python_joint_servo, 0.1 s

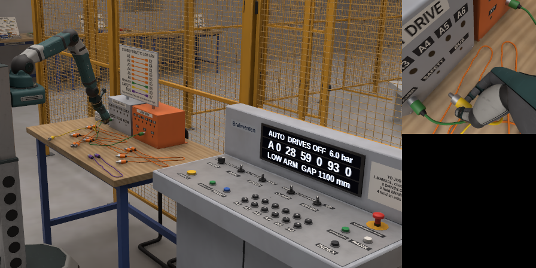R joints -18 64 97 -4 107, 609 204 938, 27 69 -67, 25 -72 -64, 5, tips 19 33 124, 15 61 125, 7 45 63. Torso joints 867. Base. Camera -905 -2778 1824, 58 76 -28, 80 -60 2
arm.servo_j([-0.308, 1.111, 1.696, -0.064, 1.863])
arm.gripper.move(0.005)
arm.move_thumb(0.019, 0.033, 0.124)
arm.move_index(0.015, 0.061, 0.125)
arm.move_middle(0.007, 0.045, 0.063)
torso.move(0.867)
base.move(0.000, 0.000, 0.000)

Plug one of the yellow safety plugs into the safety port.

arm.servo_j([-0.278, 1.194, 1.575, -0.056, 1.958])
arm.gripper.move(0.000)
arm.move_thumb(0.019, 0.055, 0.115)
arm.move_index(0.020, 0.036, 0.115)
